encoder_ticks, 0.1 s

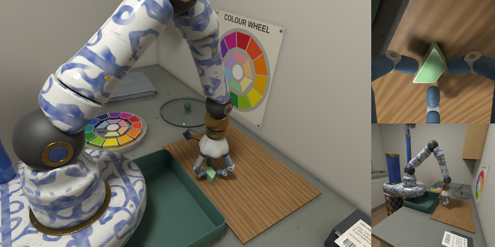R joints -4 41 1 117 0 22 2, 464 31 33, 0 0 -100, 100 5 0, 39, tips 0 -28 133, 24 14 132, -24 14 133. Torso joints 582. Base. Camera 71 -413 614, 45 69 -56, 85 -53 3
2006,2519,2056,3374,2043,2301,2069,39,0,-28,133,24,14,132,-24,14,133,582,0,0,2048

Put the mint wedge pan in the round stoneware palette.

2006,2525,2056,3373,2043,2294,2069,30,0,-23,133,20,12,132,-19,11,133,582,0,0,2048
